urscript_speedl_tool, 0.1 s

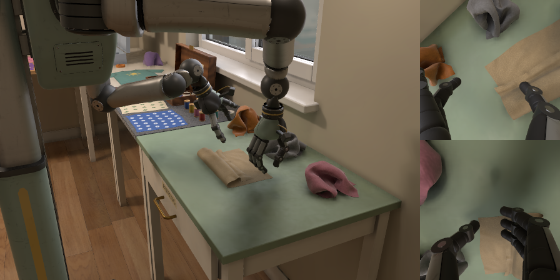R 167 504 1009, -2 100 0, -92 -2 -39, 35, tips 0 -27 145, 23 26 147, 0 26 147, -23 26 147. L 49 471 1224, 47 87 15, -22 28 -94, 102, tips 0 62 145, 23 -102 129, 0 -58 146, -23 -102 129. Base. Camera 1327, 0 39 92, 100 1 0

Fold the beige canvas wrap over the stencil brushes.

speedl(in_tool([-0.023, -0.006, 0.005, 0.00, 0.00, 0.00]), a=5) # right
rq_move(182) # right
set_thumb([0.000, 0.000, 0.000]) # right
set_index([0.000, 0.000, 0.000]) # right
set_middle([0.000, 0.000, 0.000]) # right
set_ring([0.000, 0.000, 0.000]) # right
speedl(in_tool([-0.001, 0.010, 0.019, -0.24, -0.15, 0.37]), a=5) # left
rq_move(82) # left
set_thumb([0.000, -0.021, 0.000]) # left
set_index([0.000, 0.000, 0.000]) # left
set_middle([0.000, 0.038, -0.001]) # left
set_ring([0.000, 0.000, 0.000]) # left
set_base([0.000, 0.000, 0.00])
